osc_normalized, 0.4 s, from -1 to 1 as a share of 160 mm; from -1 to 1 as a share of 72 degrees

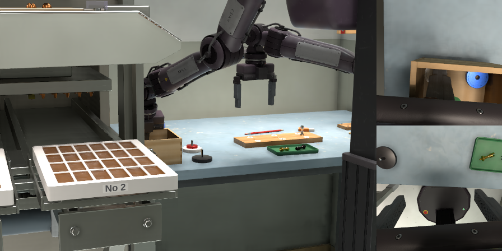R 443 8 962, 0 0 -100, 0 -100 0, 110. L 641 299 808, 29 -5 -95, -17 -98 0, 0. Camera -1181 1053 1272, 88 -44 -20, -45 -89 0

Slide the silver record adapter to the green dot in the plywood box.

[0.000, 0.000, 0.000, 0.000, 0.000, 0.000, -1.00, -0.067, -0.034, -0.012, 0.008, 0.049, 0.000, 1.00]
